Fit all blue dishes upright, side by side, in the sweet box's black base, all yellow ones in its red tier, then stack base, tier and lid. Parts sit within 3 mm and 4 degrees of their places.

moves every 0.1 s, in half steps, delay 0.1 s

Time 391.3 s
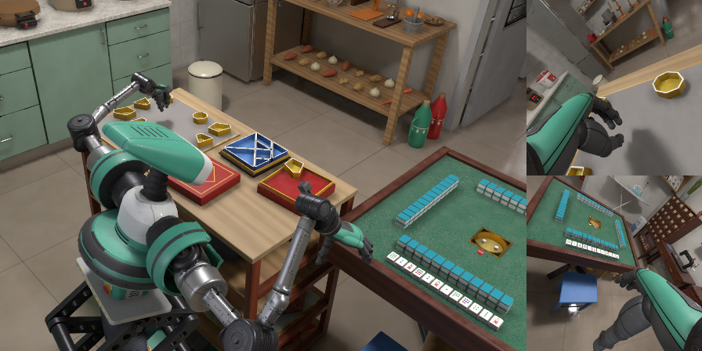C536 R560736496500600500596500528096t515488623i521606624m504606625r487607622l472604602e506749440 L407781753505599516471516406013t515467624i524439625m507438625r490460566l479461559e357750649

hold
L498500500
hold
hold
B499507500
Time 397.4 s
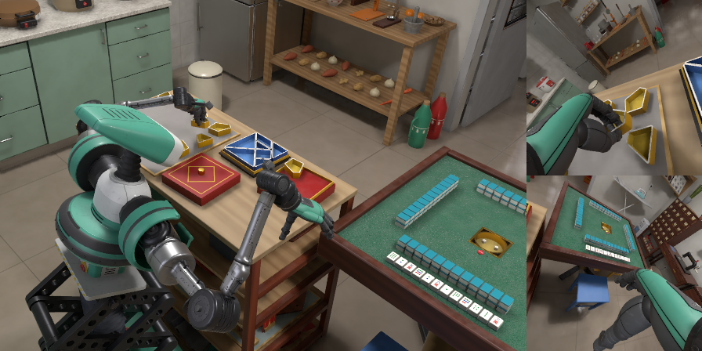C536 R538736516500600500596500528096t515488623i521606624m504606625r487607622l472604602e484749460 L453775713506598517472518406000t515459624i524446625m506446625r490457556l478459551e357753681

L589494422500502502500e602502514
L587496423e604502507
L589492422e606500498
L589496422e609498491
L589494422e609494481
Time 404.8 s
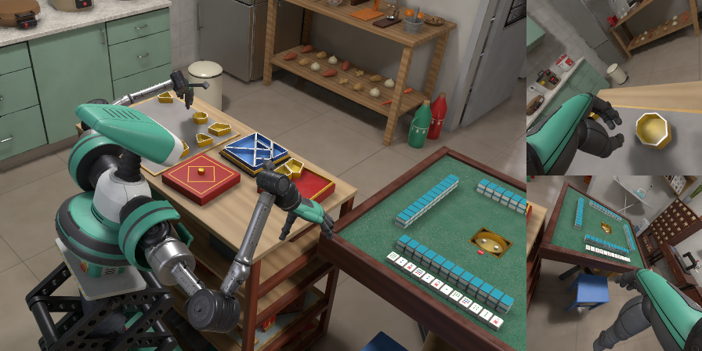C536 R538736516500600500596500528096t515488623i521606624m504606625r487607622l472604602e484749460 L432779761500599517498517401013t515467624i524439625m506439625r490460566l478461559e361752682

L427502585502494500500
L427502585502492500500
L430504580500492500500
L435508574500494502500
L448516561502496502500
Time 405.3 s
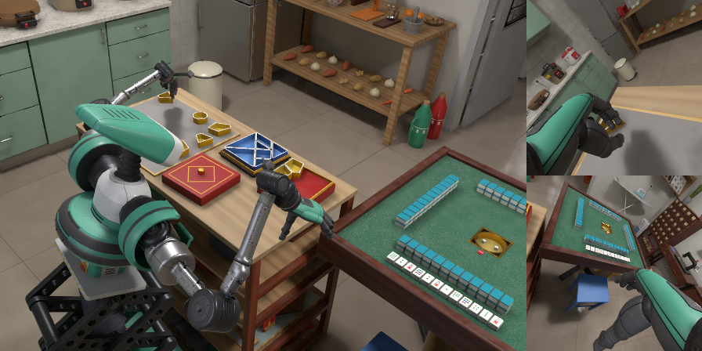C536 R538736516500600500596500528096t515488623i521606624m504606625r487607622l472604602e484749460 L413780783499599516505516401013t515467624i524439625m506439625r490460566l478461559e365752683

L461524546
L479518525502498500500
L494506510
hold
hold
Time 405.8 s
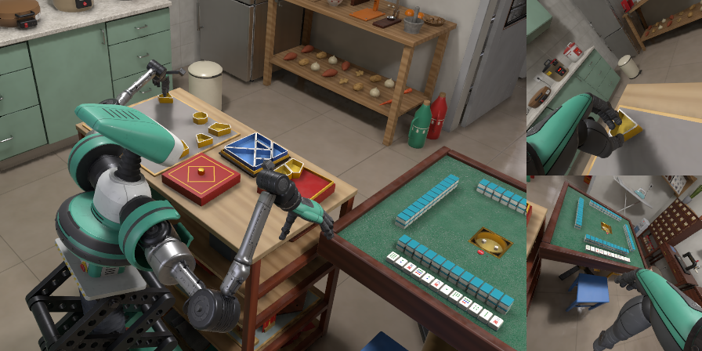C536 R538736516500600500596500528096t515488623i521606624m504606625r487607622l472604602e484749460 L404784793498599516507517402013t515467624i524439625m506439625r490460566l478461559e372752684

hold
hold
L502512500e496498499
L502526500502498500500
L500534500
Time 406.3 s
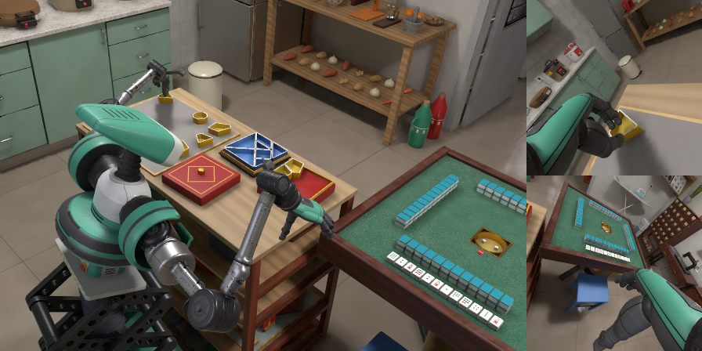C536 R538736516500600500596500528096t515488623i521606624m504606625r487607622l472604602e484749460 L405785793498599517507517402013t515467624i524439625m506439625r490460566l478461559e372752684

L500536500
L500524500
hold
hold
Lt500499500i500502500m500502500
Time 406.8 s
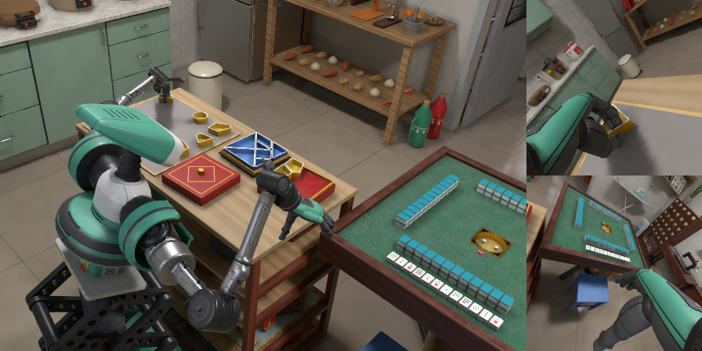C536 R538736516500600500596500528096t515488623i521606624m504606625r487607622l472604602e484749460 L405791793498598518508518402013t515467624i524439625m506439625r490460566l478461559e370754684

Lt500496500i500504500m500505500
hold
Li500504500m500505500
Lt500497500i500504500m500505500
Lt500497500i500504500m500505500
Lt500497500i500504500m500504500
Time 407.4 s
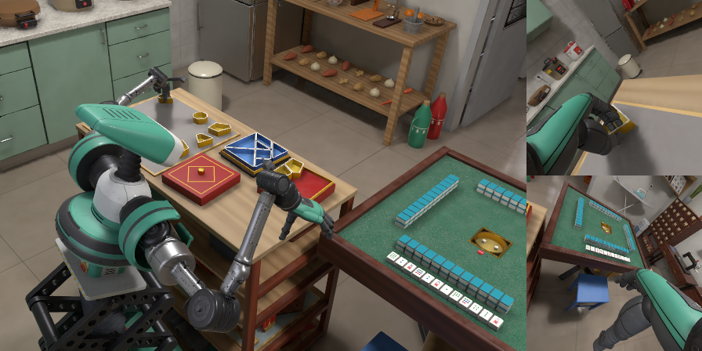C536 R538736516500600500596500528096t515488623i521606624m504606625r487607622l472604602e484749460 L405791793498598518508518402003t515463624i524444625m506445625r490460566l478461559e370754684

Lt500501500i500503500m500501499
Lt500495498i499502499m499503498r500500499
Lt501488496i498504498m499505497r500500497l501500497
L500496500t502484494i498505497m499507496
L500472498m500507497r500500497
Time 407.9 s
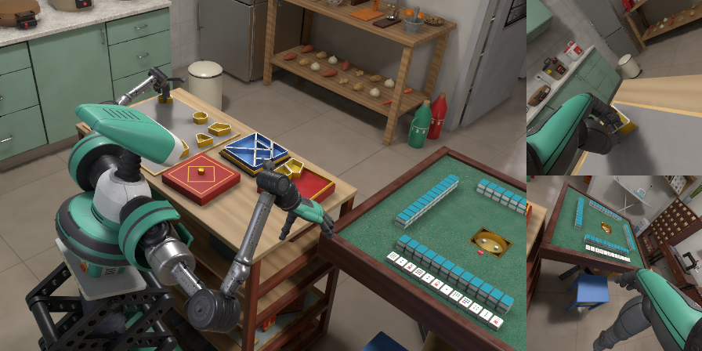C536 R538736516500600500596500528096t515488623i521606624m504606625r487607622l472604602e484749460 L405791793498598518508518402000t515462624i523447625m506447625r490460565l479461559e370754684

L505448493500502500500t501486495i499506498r500500497l501500498
L523436474500506500500l501500498
L544444451500510500500t501487495i499507497r500500497l500500498
L560462433500514500500r500500497l500500498
L568480423500516500500
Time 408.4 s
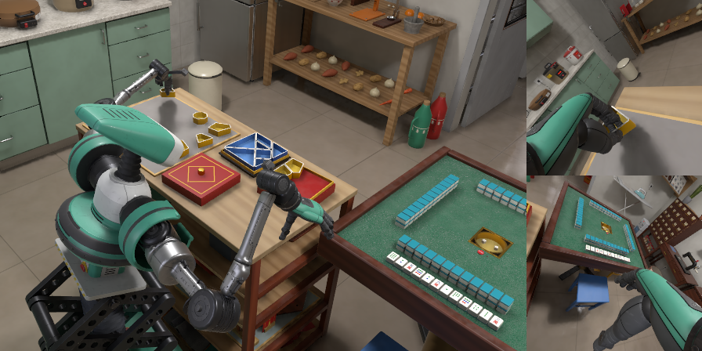C536 R538736516500600500596500528096t515488623i521606624m504606625r487607622l472604602e484749460 L410780788499598518504518402000t515460624i524447625m507448625r490460560l479461555e367752683

L573490417500516500500i498506498r500499498l500499498
L577494415500518498500e474498494
L577496415498518498500e485496495
L575494415498518500500m499508496r499499499l500499499e496498499
L577496415498518500500e500500500
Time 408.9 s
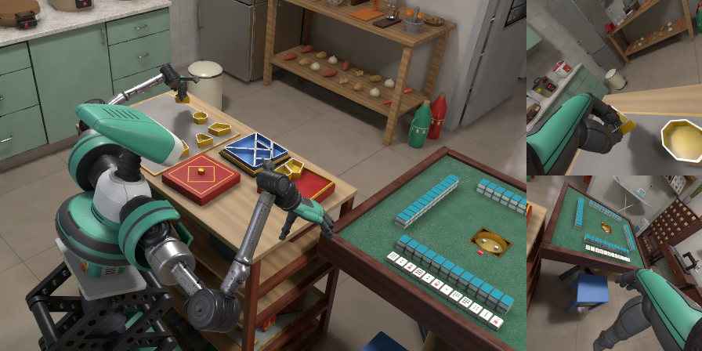C536 R538736516500600500596500528096t515488623i521606624m504606625r487607622l472604602e484749460 L428777767502598519489519402000t515460623i523446625m507448625r491459558l479460552e359752681

L577496415498518500500
L577494417498516500500r500499499l500499499
L577494415500516500500
L575496415500518500500
L575496415500518498500
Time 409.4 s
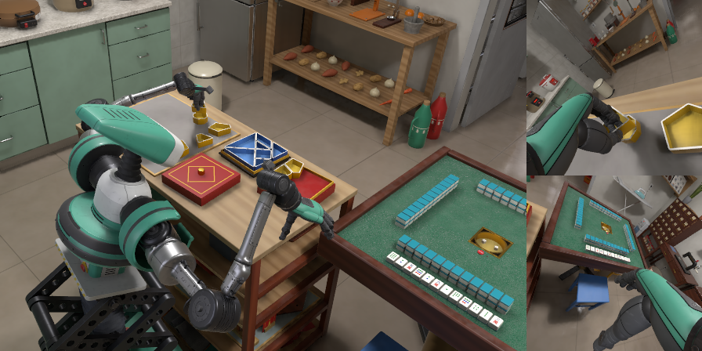C536 R538736516500600500596500528096t515488623i521606624m504606625r487607622l472604602e485749460 L448776745504598518475519405000t515460624i523446625m507448625r490458556l478458551e362752682

L575494417498518498500e534494506
L577494417498518500500
L575492417500518500500
L575494415500516500500
L575494415500516500500
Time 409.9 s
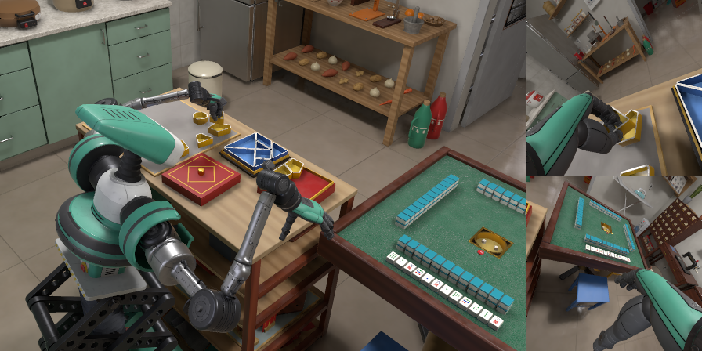C536 R538736516500600500596500528096t515488623i521606624m504606625r487607622l472604602e485749460 L468775724507598517460519410000t515460624i523446625m507448625r490458556l478458551e371752684

L575494417500518500500e560494501
L575494417500518500500e557492497
L575494417500518500500e560492494
L575494415500518498500
L575496415500516500500
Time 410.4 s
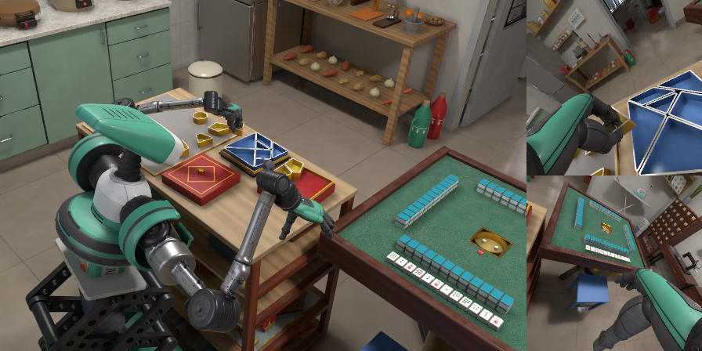C536 R538736516500600500596500528096t515488623i521606624m504606625r487607622l472604602e484749460 L488773702510598516447519417000t516460624i523446625m507448625r490458556l478458551e386750684

L575494417500516500500
L575494417500518500500e569492480
L573494417500518498500t500487495r500499500e570490476
L573492415502518498500e569490472
L573494415502516498500e570492467
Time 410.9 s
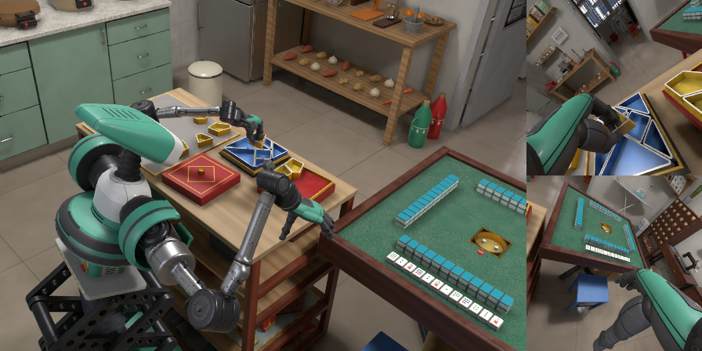C536 R538736516500600500596500528096t515488623i521606624m504606625r487607622l472604602e484749460 L507772680512598514435518426000t515460624i523446625m507448625r490458556l478458551e405749679

L575494415500516498500e571492461
L575494417500518500500e570494457
L575492417500518500500e569492451
L573496415502516498500e564492448
L573494415502516498500
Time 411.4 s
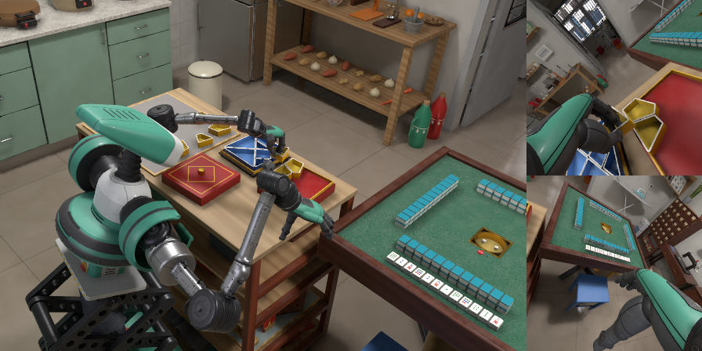C536 R538736516500600500596500528096t515488623i521606624m504606625r487607622l472604602e485749460 L527771659514598512424518437000t515460624i523446625m507448625r490457556l478458551e424747669

L573494415500518498500
L573496417500518498500
L570506422502516498500
L564518430502514498500
L548536448500510498500e530504450
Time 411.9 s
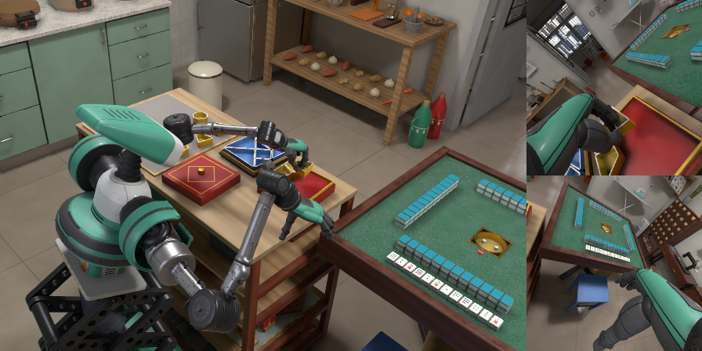C536 R538736516500600500596500528096t515488623i521606624m504606625r487607622l472604602e485749460 L546771637516598510416519449000t515460624i523446625m507448625r490457556l478458551e440746651

L528544469500508498500e515498474
L512532489e503498493
hold
hold
hold
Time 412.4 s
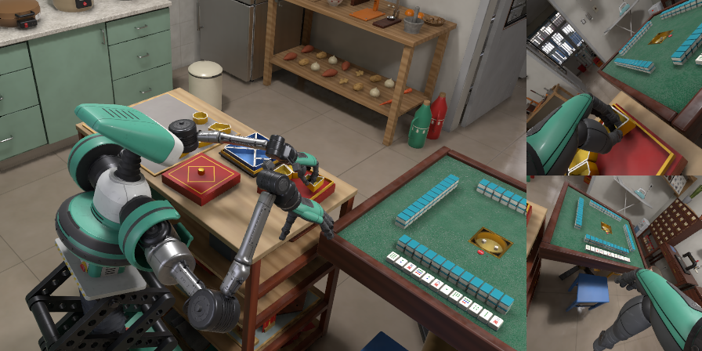C536 R538736516500600500596500528096t515488623i521606624m504606625r487607622l472604602e484749460 L553778629517598509413519454000t515460624i523446625m507448625r490457556l478458551e444746644

L496504501502508500500
L494508501503516497500
L494510501502514498500
L496512501
L500514498
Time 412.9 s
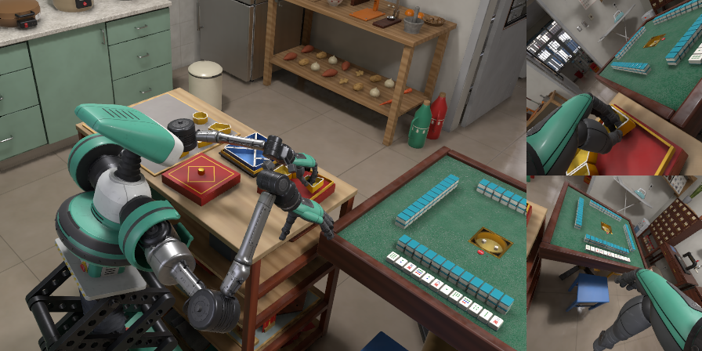C536 R538736516500600500596500528096t515488623i521606624m504606625r487607622l472604602e484749460 L553780629519598509410521461000t515460624i523446625m507448625r490457556l478458551e442747648

L502518500
L502518500t499488496i499506498
L502518498
L502510498
hold
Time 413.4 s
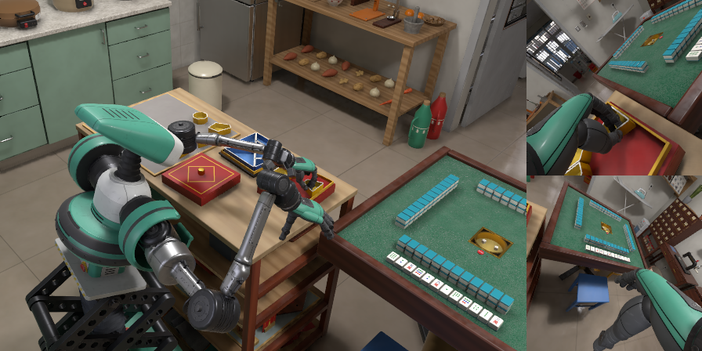C536 R538736516500600500596500528096t515488623i521606624m504606625r487607622l472604602e484749460 L553784629519598509410521462000t515461624i523447625m507448625r490457556l478458551e442750648

hold
hold
L498500500t500493498i500503499m499504498
Lt500501500i500501500m500501500
Li500499500m500499500
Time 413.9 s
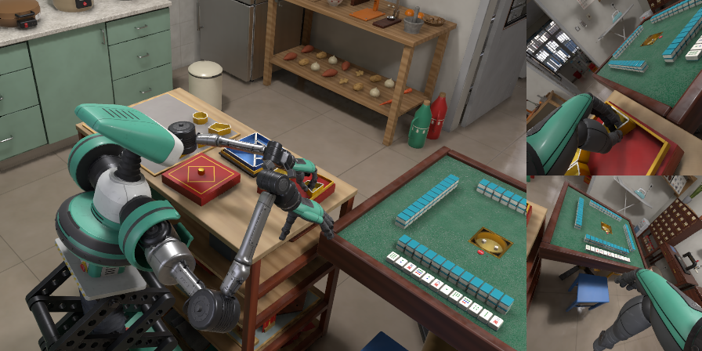C536 R538736516500600500596500528096t515488623i521606624m504606625r487607622l472604602e484749460 L553785629519598508410521462000t515461624i523447625m507448625r490457556l478458551e442750648

Lt500502500i499498500m500498500
L500500500i500497500m500497500
Lt500502500i500497500m500497500
Lt500505500i500495500m500493500r500502503l500501503
Li500495500r500503504
